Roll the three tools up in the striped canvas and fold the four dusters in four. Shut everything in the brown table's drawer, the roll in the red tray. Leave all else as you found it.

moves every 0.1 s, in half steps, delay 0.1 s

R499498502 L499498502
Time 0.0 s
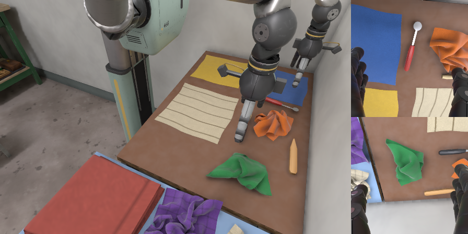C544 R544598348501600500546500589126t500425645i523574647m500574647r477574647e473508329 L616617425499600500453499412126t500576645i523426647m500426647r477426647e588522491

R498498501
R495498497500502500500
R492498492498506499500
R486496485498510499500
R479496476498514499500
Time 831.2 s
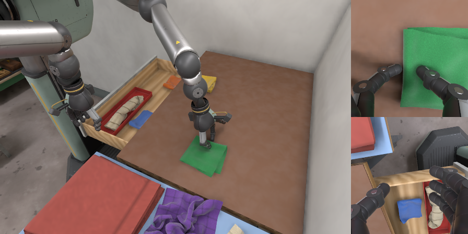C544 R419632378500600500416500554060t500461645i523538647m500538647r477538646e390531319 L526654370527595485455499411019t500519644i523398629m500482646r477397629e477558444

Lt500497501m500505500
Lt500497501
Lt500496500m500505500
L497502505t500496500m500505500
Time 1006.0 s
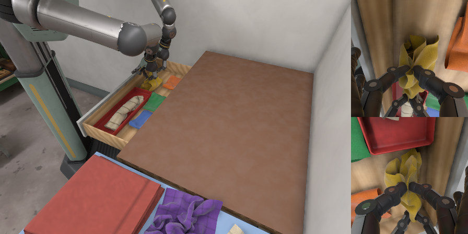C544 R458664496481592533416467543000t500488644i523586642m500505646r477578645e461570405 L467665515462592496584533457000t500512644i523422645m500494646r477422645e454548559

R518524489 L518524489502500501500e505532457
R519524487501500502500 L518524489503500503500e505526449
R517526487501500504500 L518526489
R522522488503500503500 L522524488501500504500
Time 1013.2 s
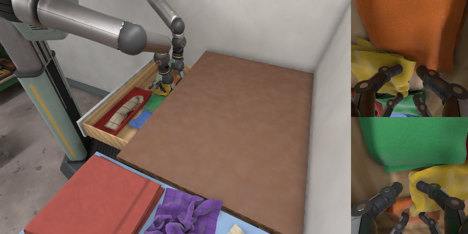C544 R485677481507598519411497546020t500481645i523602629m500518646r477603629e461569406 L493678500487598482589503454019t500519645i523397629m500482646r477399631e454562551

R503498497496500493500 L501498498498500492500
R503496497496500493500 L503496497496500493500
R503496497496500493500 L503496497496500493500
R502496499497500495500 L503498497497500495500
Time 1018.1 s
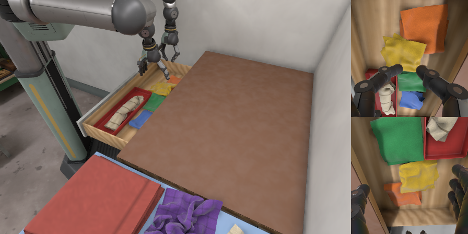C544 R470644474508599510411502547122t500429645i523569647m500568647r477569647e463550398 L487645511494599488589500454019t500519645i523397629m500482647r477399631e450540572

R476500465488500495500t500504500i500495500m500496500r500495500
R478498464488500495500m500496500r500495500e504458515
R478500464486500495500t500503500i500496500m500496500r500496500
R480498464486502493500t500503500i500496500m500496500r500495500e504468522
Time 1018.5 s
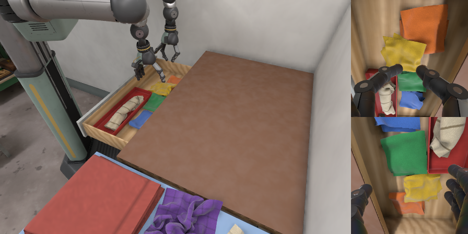C544 R466644466512599501412510546113t500433645i523564647m500564647r477563647e464543400 L487645511494599488589500454019t500519645i523397629m500482647r477399631e450540572

R479500466488502493500t500503500i500496500m500496500r500495500e503468526
R481500468488500493500t500503500i500496500m500496500r500495500e503468526 Le504494491
R482504470489500490500t500504500i500496500m500496500r500495500e502482522
R482506470493500487500i500496500m500496500r500495500e502496516
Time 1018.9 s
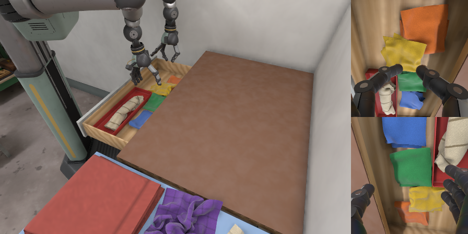C544 R462644459517598492413519545105t500436645i523559647m500559647r477557647e465536405 L487645511494599488589500454019t500519645i523397629m500482647r477399631e450540571

R482512470493500487500t500504500i500496500m500496500r500495500
R486514471493500487500t500504500i500496500m500496500r500495500
R484522471493500487500i500496500m500496500r500495500
R489520472493500487500t500504499i500496500m500496500r500495500e504506530
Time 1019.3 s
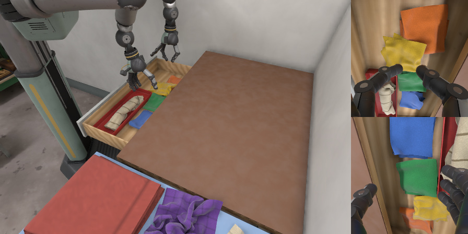C544 R459648452527595487415530544096t500440646i523555647m500555647r477552647e465537408 L487645511494599488589500454019t500519645i523397629m500482647r477399631e450539571

R489524474493500487500t500504499i500495500m500496500r500495500e503500543
R489528474493500487500t500504500i500495500m500496500r500495500e503510543
R492530475493500487500t500504500i500495500m500496500r500495500e501526535
R494528477495500487500t500505500i500495500m500496500r500495500e500534531 Le503502495
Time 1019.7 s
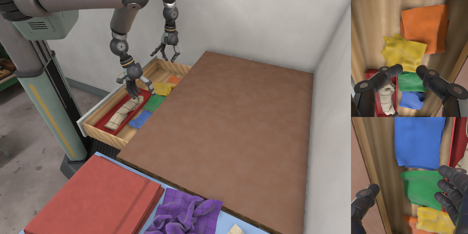C544 R457653446535592481419540542088t500444645i523550647m500550647r477546647e466539417 L487645511494599488589500454019t500519645i523397629m500482647r477399631e450539571

R493528479495500489500t500505500i500495500m500496500r500495500e500536525
R495518487496498493500t500505500i500495500m500496500r500495500e501524518
R497506495t500505500i500495500m500495500r500495500
Rt500505500i500495500m500495500r500495500
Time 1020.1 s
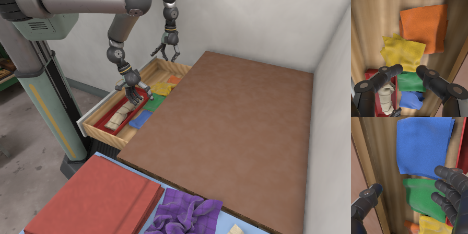C544 R457659443542588479421547540079t500449645i523544647m500546647r477541647e466545423 L487645511494599488589500454019t500519645i523397629m500482647r477399631e450540571

Rt500505500i500495500m500495500r500495500
Rt500504500i500495500m500495500r500495500
Rt500504500i500495500m500495500r500495500
R498498501t500505500i500495500m500495500r500495500
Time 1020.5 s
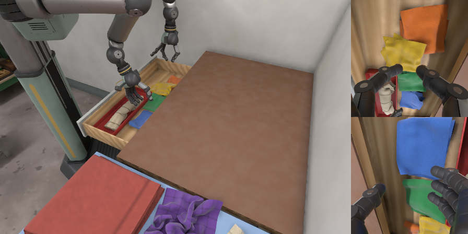C544 R457659442542588479421547540069t500454645i523539647m500540647r477535647e466546423 L487645511494599488589500454019t500519645i523397629m500482647r477399631e450540571

Ri500495500m500495500r500495500
Rt500505500i500495500m500495500r500495500
Rt500505500i500495500m500495500r500495500
Rt500505500i500495500m500495500r500495500
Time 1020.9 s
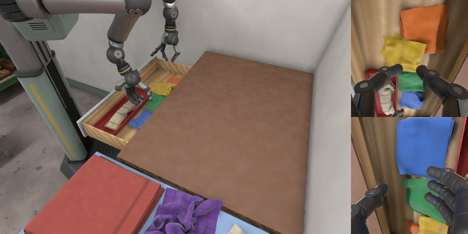C544 R457659442542588479421547540059t500458645i523533647m500535647r477530647e466546423 L487645511494599488589500454019t500519645i523397629m500482647r477399631e450540571

Rt500505500i500495500m500495500r500495500
Rt500505500i500495500m500495500r500495500
Rt500505500i500495500m500494500r500495500
Rt500505500i500495500m500494500r500495500
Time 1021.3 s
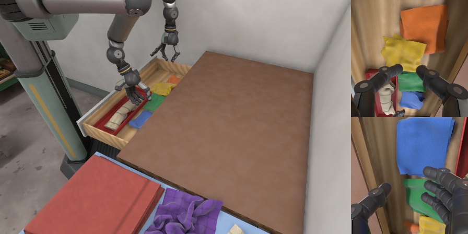C544 R457659442542588479421547540048t500464645i523528647m500529647r477524647e466546423 L487645511494599488589500454019t500519645i523397629m500482646r477399631e450540571

Rt500505500i500495500m500494500r500495500
Rt500505500i500495500m500494500r500495500
Rt500505500i500495500m500494500r500495500
Rt500506500i500495500m500494500r500495500
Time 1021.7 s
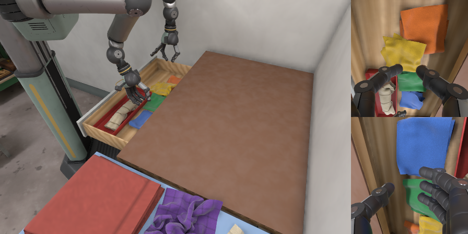C544 R457659442542588479421547540036t500469645i523522647m500522647r477519647e466546423 L487645511494599488589500454019t500519645i523397629m500482647r477399631e450540571

Rt500506500i500495500m500494500r500495500
Rt500506500i500495500m500494500r500495500
Rt500506500i500495500m500494500r500495500
Rt500506500i500495500m500494500r500495500
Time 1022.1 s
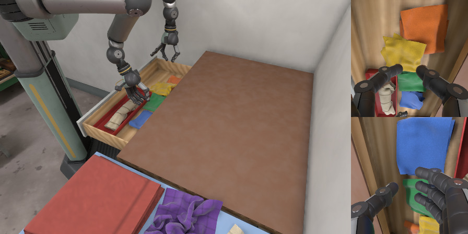C544 R457659442542588479421547540023t500475645i523517647m500516647r477513647e466546423 L487645511494599488589500454019t500519645i523397629m500482647r477399631e450540571

Rt500506500i500494500m500494500r500495500
Rt500506500i500494500m500494500r500495500
Rt500506500i500494500m500494500r500495500
Rt500506500i500494500m500494500r500496500
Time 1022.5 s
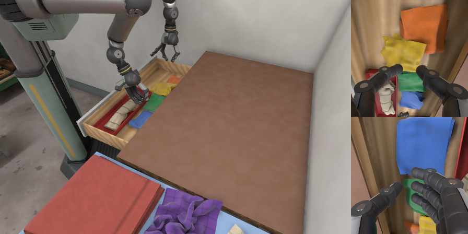C544 R457659442542588479421547540010t500481645i523510647m500509647r477508647e466546423 L487645511494599488589500454019t500519645i523397629m500482647r477399631e450540571

Rt500506500i500494500
R498500499499500498500t500506500
R498506499499500496500t500506500e498504517
R499514498497502495500t500506500e496506534
